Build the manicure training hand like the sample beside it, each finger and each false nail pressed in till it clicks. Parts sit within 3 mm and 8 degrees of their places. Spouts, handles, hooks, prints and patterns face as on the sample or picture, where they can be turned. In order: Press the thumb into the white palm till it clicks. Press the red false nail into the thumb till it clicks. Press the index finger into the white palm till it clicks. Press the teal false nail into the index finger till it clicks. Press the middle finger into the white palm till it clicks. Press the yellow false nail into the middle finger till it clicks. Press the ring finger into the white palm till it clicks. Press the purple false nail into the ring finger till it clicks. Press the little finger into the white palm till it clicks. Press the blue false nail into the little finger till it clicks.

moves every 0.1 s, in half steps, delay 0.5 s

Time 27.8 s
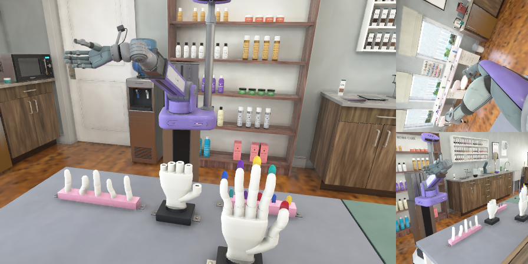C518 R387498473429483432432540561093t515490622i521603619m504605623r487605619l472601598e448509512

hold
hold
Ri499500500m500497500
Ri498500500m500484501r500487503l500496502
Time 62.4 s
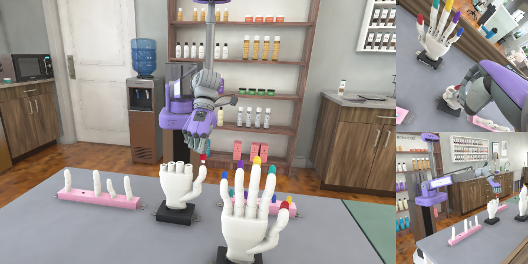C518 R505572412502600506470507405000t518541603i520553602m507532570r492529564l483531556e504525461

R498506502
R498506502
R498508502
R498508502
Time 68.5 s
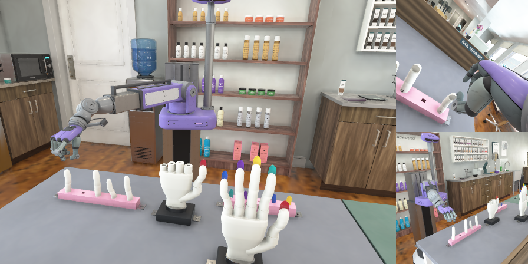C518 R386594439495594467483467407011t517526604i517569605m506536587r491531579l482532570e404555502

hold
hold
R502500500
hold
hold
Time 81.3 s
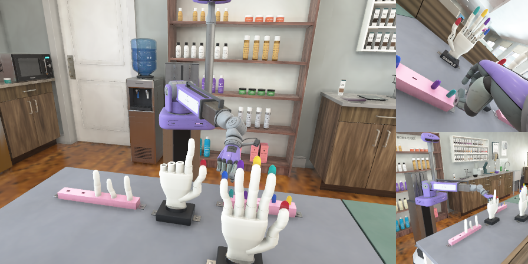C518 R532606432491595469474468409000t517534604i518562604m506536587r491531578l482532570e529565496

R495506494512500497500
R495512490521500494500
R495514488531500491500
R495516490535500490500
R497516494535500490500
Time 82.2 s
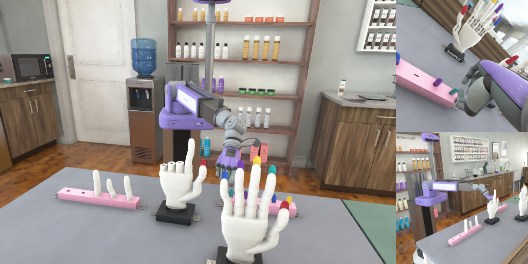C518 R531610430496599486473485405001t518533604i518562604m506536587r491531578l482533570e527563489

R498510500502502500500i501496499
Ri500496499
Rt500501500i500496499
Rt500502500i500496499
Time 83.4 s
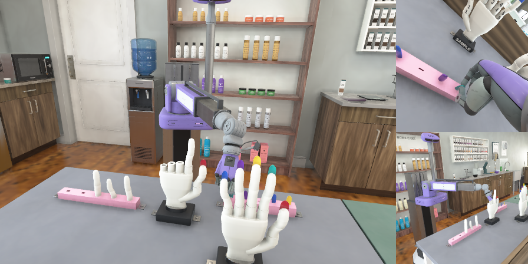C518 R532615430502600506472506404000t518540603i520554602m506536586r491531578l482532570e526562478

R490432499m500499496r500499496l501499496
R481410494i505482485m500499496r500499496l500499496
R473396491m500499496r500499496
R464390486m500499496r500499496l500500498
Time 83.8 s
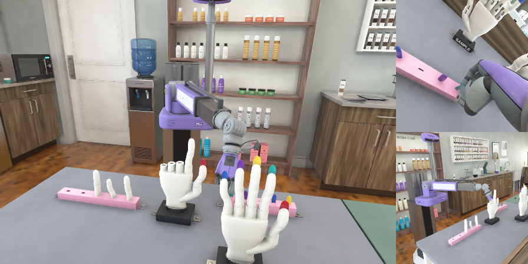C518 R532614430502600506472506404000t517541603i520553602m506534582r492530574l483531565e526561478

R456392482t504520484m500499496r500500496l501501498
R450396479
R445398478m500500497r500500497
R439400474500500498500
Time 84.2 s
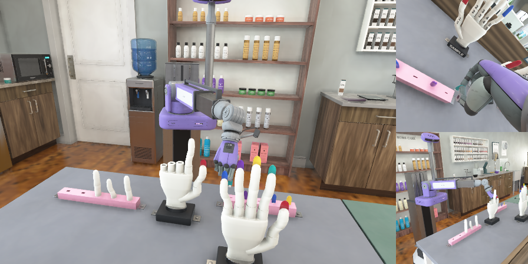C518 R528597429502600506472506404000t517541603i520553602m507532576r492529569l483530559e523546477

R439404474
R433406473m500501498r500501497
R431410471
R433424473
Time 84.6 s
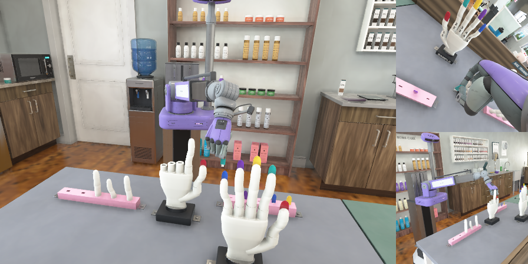C518 R520579425502600506472506404000t517541603i520553602m507531573r492528566l484531557e517533474

R439438474
R452462481
R467488487
R481504494
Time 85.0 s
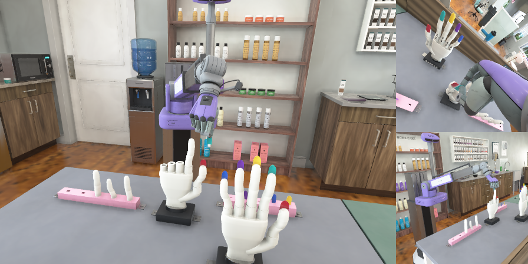C518 R506557419503600506472507404000t517541603i520553602m507532570r492529564l484531556e504512467

hold
hold
hold
R500504502500504500500
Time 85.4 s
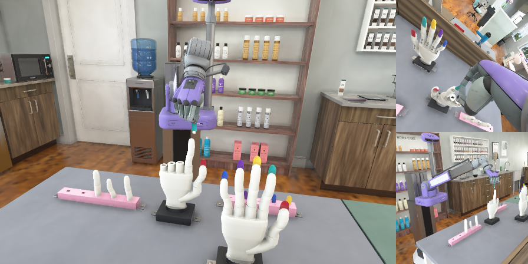C518 R496549414503600506472507404000t517541603i520553602m507532569r492529564l484531556e495505462

R502512504500506500500
R502520504
R500522502500502500500
R498520500
R498516500
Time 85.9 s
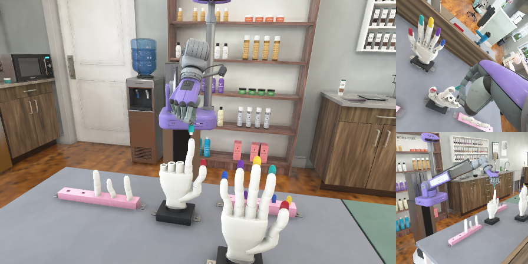C518 R495550413503600506472507404000t517541603i520553602m507532569r492529564l484531556e495506462

R498512502
R498510502
R498508502
R498506502
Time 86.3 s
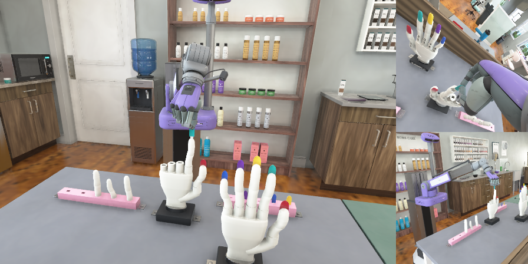C518 R496554414503600506469507405000t517541603i520553602m507532569r492529564l484531556e496509462

R498508500
R498510500
hold
hold
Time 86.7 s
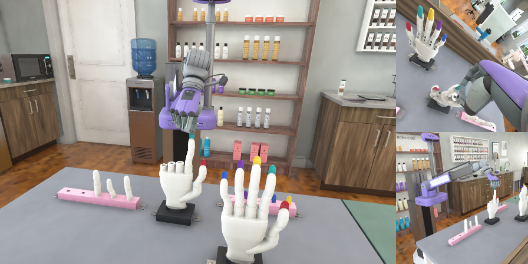C518 R496557413503600506469507405000t517541603i520553602m507532569r492529564l484531556e496512462

R498514500
R498518500
hold
R498514500
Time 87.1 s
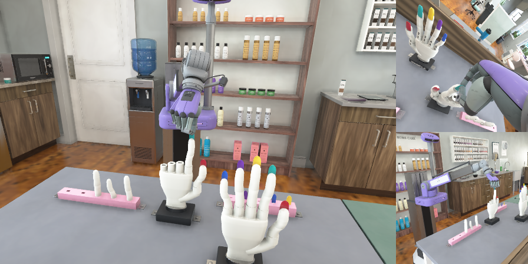C518 R496557413503600506469507405000t518541603i520553602m507532569r492529564l484531556e496512462

hold
hold
R500516500
hold
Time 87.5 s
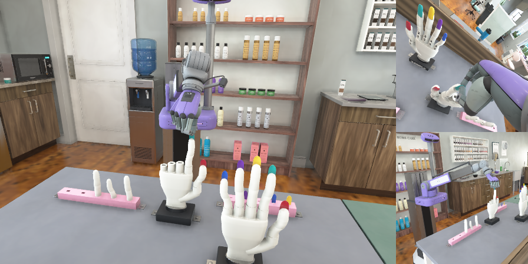C518 R496558413503600506469507405000t518540603i520552601m507532569r492529564l484531556e496513462

R498512500
R498512500
hold
hold
R498502500t504521486i504484487l500500501
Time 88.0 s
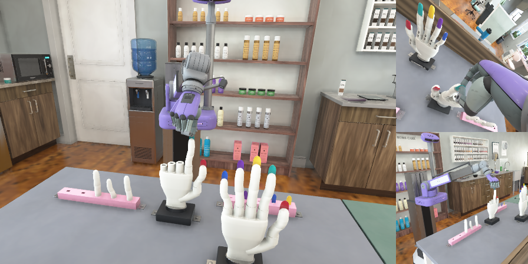C518 R496559413503600506469507405000t518540602i520552601m507532569r492529564l484531556e496514462

R498494500502498500500
hold
R498494502
Rt504521484i504483485
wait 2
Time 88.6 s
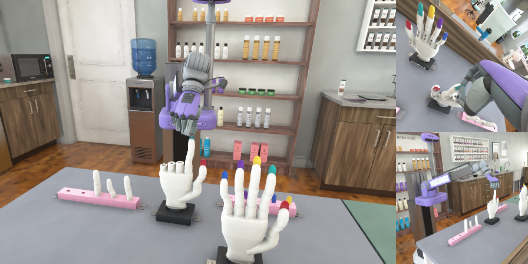C518 R496559413503600506469507405000t518540603i520553602m507532569r492529564l483531556e496514462

R498498502t502511493i502490493r500500499
Rt500499500i499500500r500500501l501500500
Ri500501500r499500500l500500499
Rt500499500i500501500r500500499l499500500
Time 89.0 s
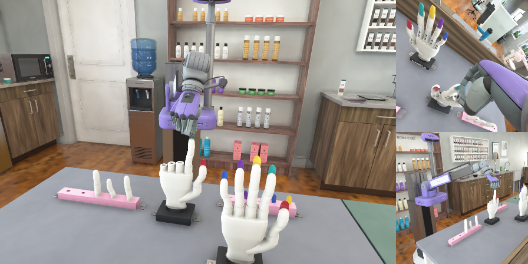C518 R496558413503600507470508405000t518541603i520553602m507532569r492529564l483531556e496513462

Ri500501500r500500499l500500501
Rt500499500l500500501
Rt500495501i499505501m500500501r500500501
Rt499490500i498511502m500500503r500501507l500500505
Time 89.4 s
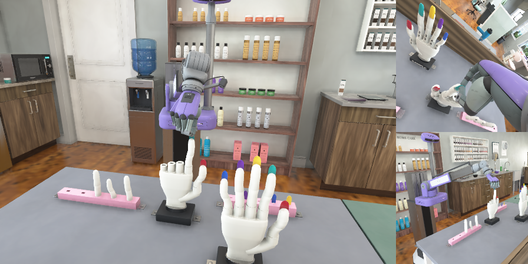C518 R496558413503600507470507405000t518539604i520554603m507532569r492529565l483531556e496513462

Rt500490500i498511502m500502511r499501506l500500509
R498496502t500495500i499506501m500501508r499502509l500501510
R498484502t501500500m500503511r499501507l500501509
R492474503498498500500
R475474509496498500500t500501500m499502507r500501503
R451482515494498501500m499501503l500501502
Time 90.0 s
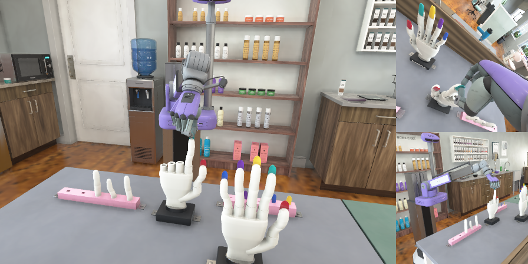C518 R496559413503600507470507405000t517532604i518562604m507532571r492529568l482531559e496513462

R426496522490498501500m500501502l500501502
R406512526486496503500t500497500i500502500m500501501
R394524529482496504500t500496500i500503500
R393530531481494506500
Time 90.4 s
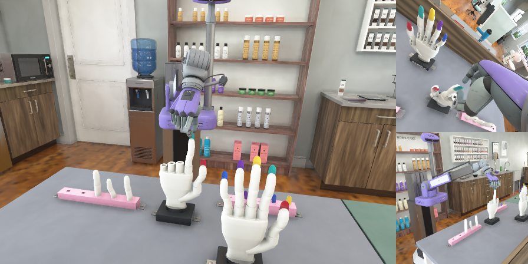C518 R495555413502600506471507405006t518530604i518566605m507535584r491531577l482531569e494510463

R397536531481494506500
R396540529479494506500
R398542529479494506500
R400542528481494506500
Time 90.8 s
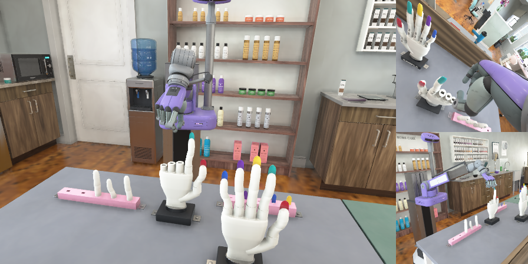C518 R482555417501600500473501404007t518529604i518566605m506536586r491532578l482532570e484512468

R398546529481496506500
R400546528482496504500
R402550528486496503500
R404552528490498503500
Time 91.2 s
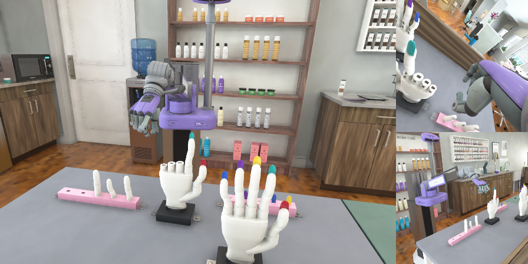C518 R458564422498599484478484404011t518526604i518569605m506536586r491532578l482532570e462526484

R406556526
R412558525
R426556520
R443552516500500500500
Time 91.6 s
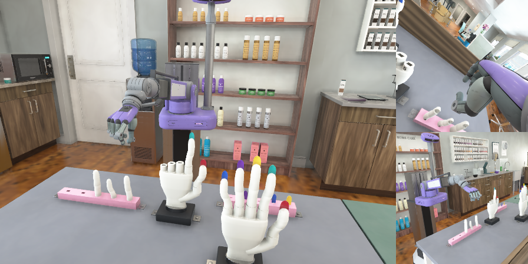C518 R440572427495596473482472406011t518526604i518569605m506536586r491532578l482532570e450535492

R467540509
R483528506
hold
R498502502
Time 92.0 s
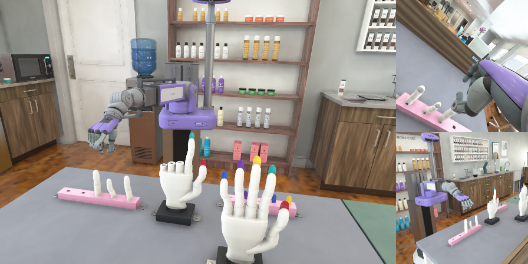C518 R421583432495595468483468407011t518526604i518569605m506536586r491532578l482532570e434546497

R500498502
hold
hold
hold
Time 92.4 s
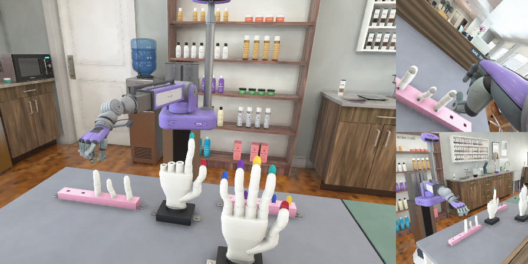C518 R413593434495595468483468407011t518526604i518569605m506536586r491532578l482532570e427554499

hold
R502500500
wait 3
R500504498506500499500
R499512494512500499500
R499520490522500496500
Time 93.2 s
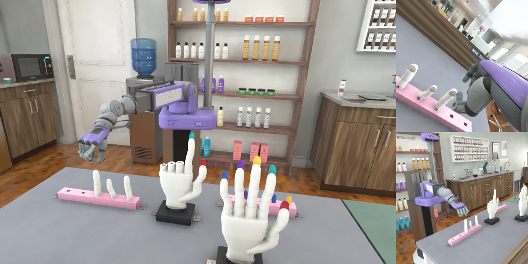C518 R413593434495595468483468407011t518526604i518569605m506536586r491532578l482532570e427554499

R497524490532500495500
R497526494536500494500
R498526498532500495500
R500524500526500495500
R500522500518500496500t500502500i500499500
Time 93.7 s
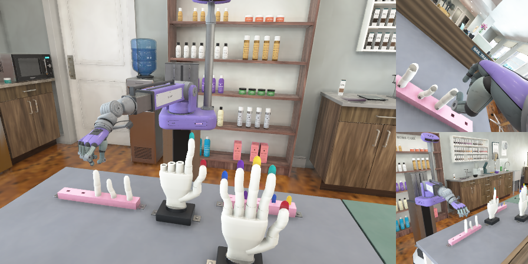C518 R413594433495596472483472406011t518526604i518569605m506536586r491532578l482532570e427554497

R500520500t500505500i500495500
R500516500
R500510502i500495500
Rt500502500i501495499
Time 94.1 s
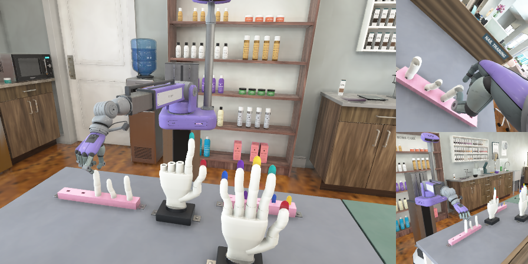C518 R413600432499600494482494402011t518526604i518569605m506536586r491532578l482532570e425552487

R500498502500500500500i501495499
Rt500498499i500499499
Rt500501498i500498498m500499499r500499498l501500499
Rt501504497i501496497m500498496r500499496l501499496
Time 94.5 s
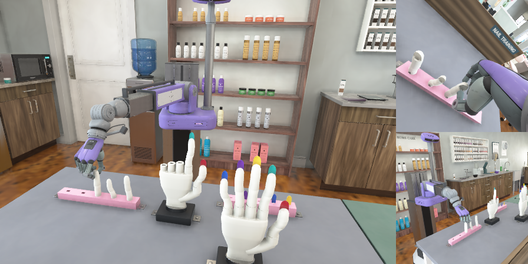C518 R413605432501600502482502402006t518530604i518565605m506536586r491532578l482532570e424554483

Rt501506498i501495498m500498496l502499496
Ri501495498m500498496r500499496l502499496
Rt500505498i501493497m500498496r500499496l502500496
R498494500t499506498m500499496r500499496l501499496
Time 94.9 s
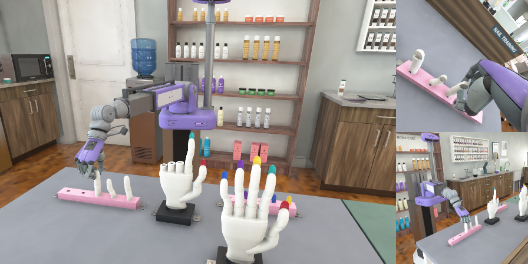C518 R413605433501600502482502402004t518530604i518562605m506536586r491532578l482532570e424554483

R498484502m500499496r500499496l501499496
R500468502m500499496r500499496l500499496
R502452502t500505497i501492496m500499496r500499496
R508430499m500499496r500499496
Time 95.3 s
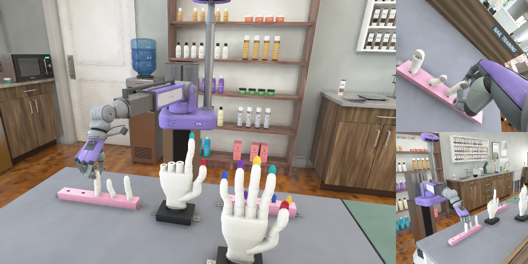C518 R413605433501600502482502402001t519532603i519562604m506534582r492531575l483531566e424554483

R516410496m500499496r500499496l500501498
R528398495
R541398492502500500500m500500497r500500496
R555402488
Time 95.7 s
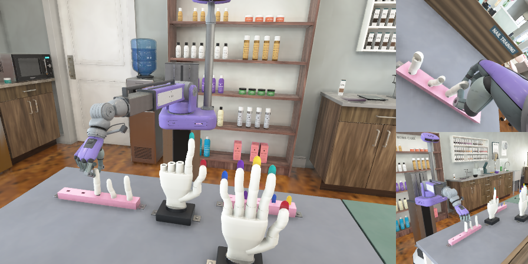C518 R413602433501600502482502402000t518532604i518562605m506533577r492529570l484530561e424552483

R565408485500502498500
R573418484500502498500m500501499r500501498
R581426482
R586436479
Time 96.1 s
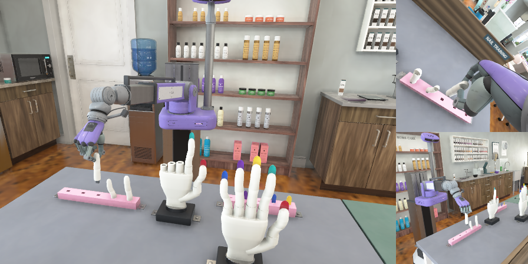C518 R416586432500600502482502402000t518532604i518562605m507531573r492528566l483531557e426538482

R590442479
R596446478500502498500
R598452478
R600460478
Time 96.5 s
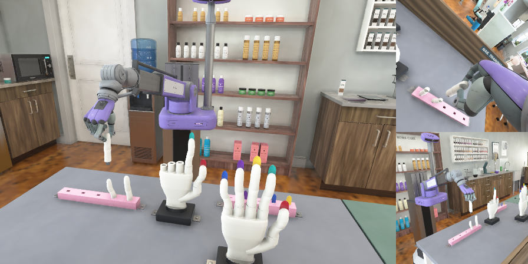C518 R429567429501600502481503402000t518532604i518562605m507532571r492529565l483531557e437522479

R602468475
R604474475502500498500
R604482475
R596494478
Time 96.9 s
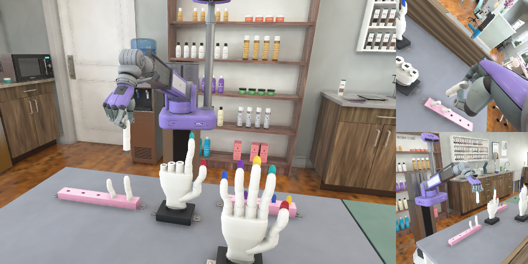C518 R447555424501600503480503402000t518532604i518562605m507533570r492529564l483531557e453512475

R583506481
R559514488
R534520495
R512516499
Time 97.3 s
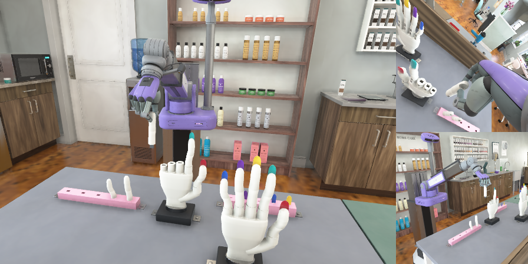C518 R468548419502600503480504402000t518532604i518562605m507533570r492529564l483531557e470505469

hold
hold
R498498502
hold
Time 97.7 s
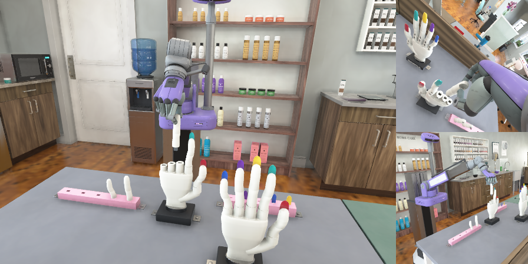C518 R486549415502600504480504402000t518532604i518562605m507533570r492529564l483531557e485506465

hold
hold
hold
R496498502t500506496i501493497l501500500
hold
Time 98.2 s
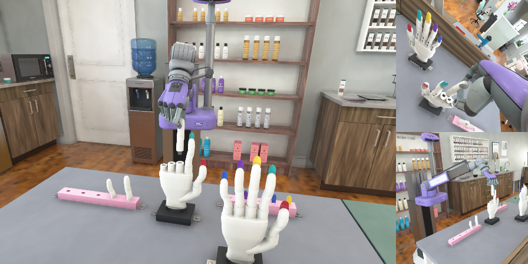C518 R488552414502600504480504402000t518532604i518562605m507533570r492529564l483531557e486508464

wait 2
R498508502500500498500
R498518502
R498524502500500496500
R498524502
R496520502
